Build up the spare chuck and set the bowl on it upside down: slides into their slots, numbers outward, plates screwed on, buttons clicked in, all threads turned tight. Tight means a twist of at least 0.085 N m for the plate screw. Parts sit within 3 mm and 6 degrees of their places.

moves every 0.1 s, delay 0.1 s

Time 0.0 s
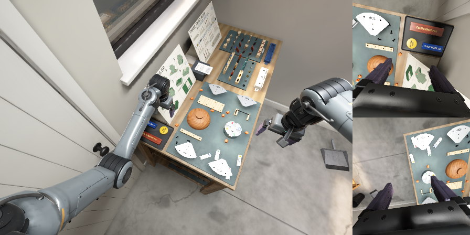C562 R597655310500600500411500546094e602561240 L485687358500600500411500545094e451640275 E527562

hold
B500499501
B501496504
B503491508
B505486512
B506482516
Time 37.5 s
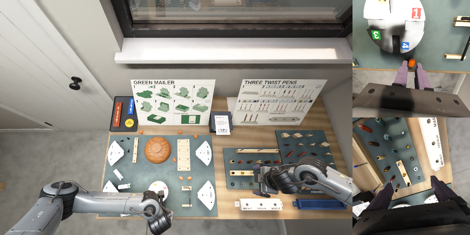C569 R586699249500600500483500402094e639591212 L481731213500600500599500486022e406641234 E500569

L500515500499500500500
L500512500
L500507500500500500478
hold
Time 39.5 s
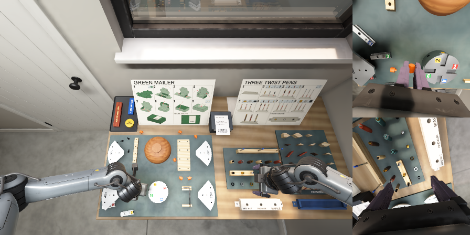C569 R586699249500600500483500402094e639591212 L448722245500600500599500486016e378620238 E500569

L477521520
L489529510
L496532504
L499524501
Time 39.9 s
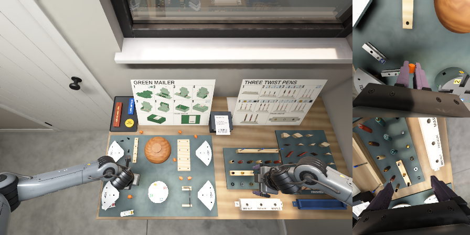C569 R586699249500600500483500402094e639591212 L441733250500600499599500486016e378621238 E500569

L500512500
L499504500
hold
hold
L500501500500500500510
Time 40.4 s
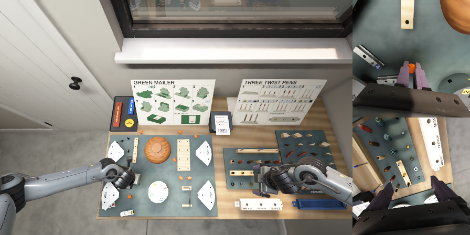C569 R586699249500600500483500402094e639591212 L441736251500600500599500486016e379622237 E500569

L500501500500500500506
hold
hold
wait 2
L499497500
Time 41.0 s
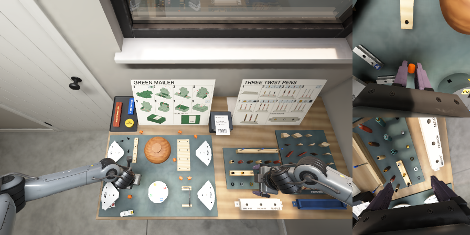C569 R586699249500600500483500402094e639591212 L441736251500600500599500486021e379622237 E500569

L499491500
L497482500500496500500e492490502
L493476500500490500500
L485477501500480500504
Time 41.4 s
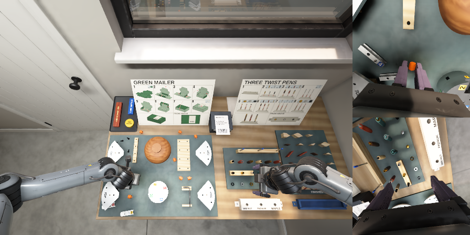C569 R586699249500600500483500402094e639591212 L440731251500600500600500490022e376618237 E500569

L476484502499469500500
L470489502499461500500
L470492502500459500500
L473496503500463500500
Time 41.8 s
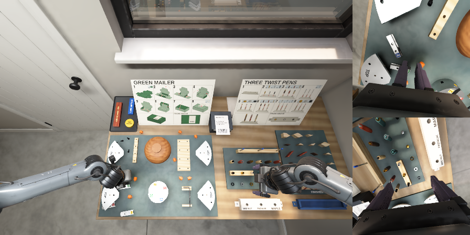C569 R586699249500600500483500402094e639591212 L429724251500600499592500539026e367612230 E500569

L479501502500471500500
L486507501500482500500
L494513500500492500500
L499512501
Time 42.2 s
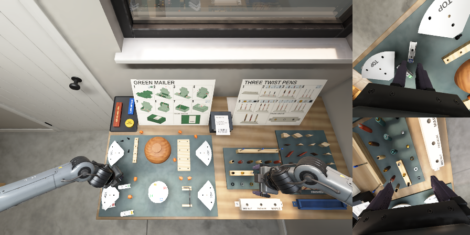C569 R586699249500600500483500402094e639591212 L421725252500600499572500570026e365610226 E500569

hold
L500501500
hold
hold
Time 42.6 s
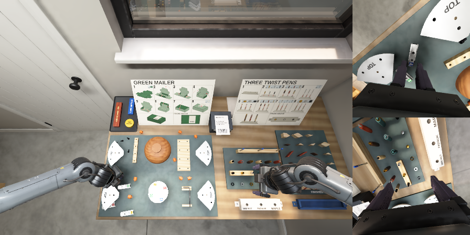C569 R586699249500600500483500402094e639591212 L421728252500600500571500570026e366611226 E500569

L500504500
L500509500
L501514500
L501515500
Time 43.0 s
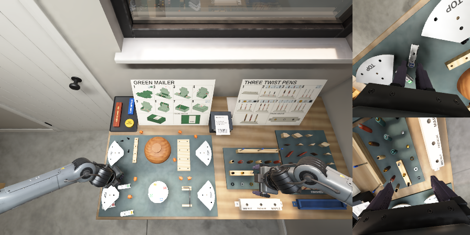C569 R586699249500600500483500402094e639591212 L421730252500600500571500570026e367613227 E500569

L500512500
L500508500501500501474
hold
hold
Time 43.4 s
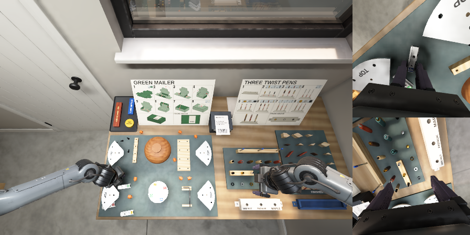C569 R586699249500600500483500402094e639591212 L421735252500600500571500570026e369615227 E500569

hold
hold
hold
L500501500
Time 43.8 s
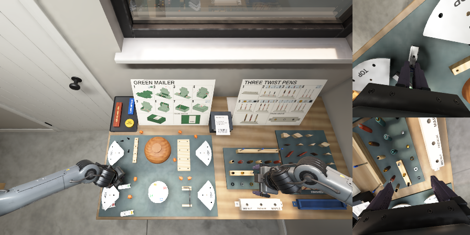C569 R586699249500600500483500402094e639591212 L421735252500600500571500570013e369615227 E500569

hold
L500500500
L501493499
L504485496500501500500
L515480487500507500500
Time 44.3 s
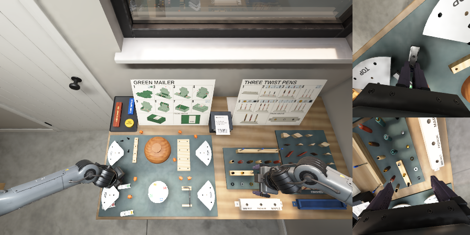C569 R586699249500600500483500402094e639591212 L422732251500600500572500570012e367614226 E500569

L528479475499513500500
L541483464499517500500
L547488459500519500500e513515504
L549490456500521500500
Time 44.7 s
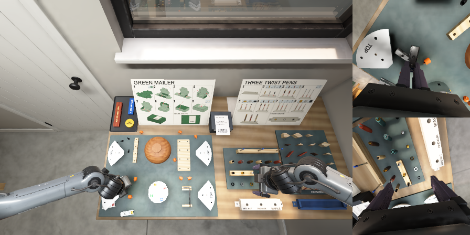C569 R586699249500600500483500402094e639591212 L438724237500600500586500550012e370617227 E500569

L549490458500521500500
L549490457500521500500
L549490457500521500500
L546491460500519500500
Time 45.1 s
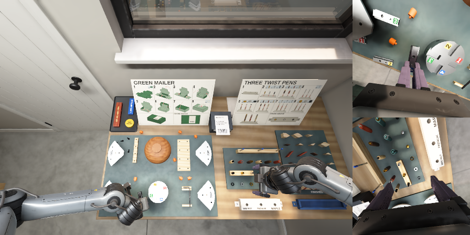C569 R586700249500600500483500402094e639591212 L460720218500600500598500520012e383630228 E500569

L541494464500517500500
L528505475499512500500
L515517487499507500500
L505520499
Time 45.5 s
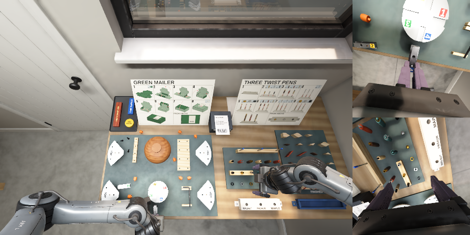C569 R586700249500600500483500402094e639591212 L473722207499600500600501501012e396639228 E500569

L501516506
L500509505
L500502502
hold
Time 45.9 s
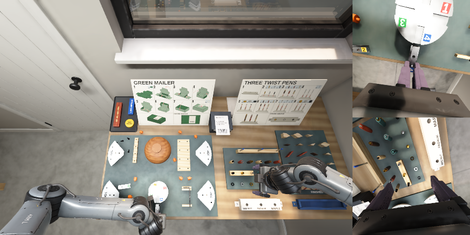C569 R586700249500600500483500402094e639591212 L473727209500600499600500501012e398638231 E500569

hold
L501500502501500499500
L502500503
L501499504501499500500
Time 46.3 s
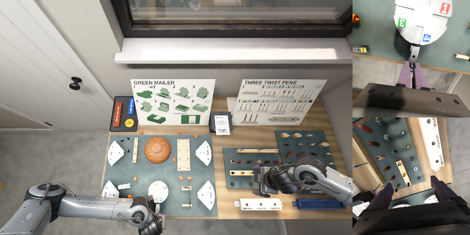C569 R586700249500600500483500402094e639591212 L474727209501600500600499501012e397638232 E500569

hold
L500500501
L500501501
L500502501
